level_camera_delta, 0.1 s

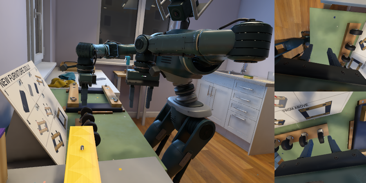R -201 246 767, 0 100 0, -33 0 94, 49. L 30 200 645, 0 100 0, -99 0 -16, 49. Base. Camera 370, 3 23 97, 99 -11 0

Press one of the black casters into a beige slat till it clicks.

R499504500500500501500 L500500500
